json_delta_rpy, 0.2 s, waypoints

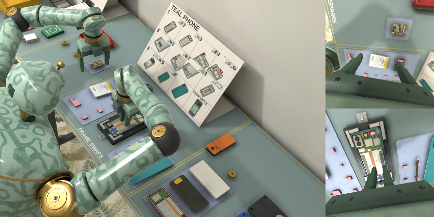R 510 -9 49, -1 0 -100, 0 -100 0, 17. L 545 250 104, 0 -1 -100, 99 -15 0, 91. Base. Camera -48 -757 1145, 48 48 -74, 78 -62 10

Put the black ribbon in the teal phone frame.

{"right": {"position": {"x": -17.2, "y": -40.5, "z": 6.1}, "rotation": {"roll": -0.1, "pitch": 0.1, "yaw": 0.0}}, "left": {"position": {"x": 0.1, "y": -0.3, "z": -0.2}}, "base": {"forward": 0.1, "left": -0.1, "turn_left": 0.0}}
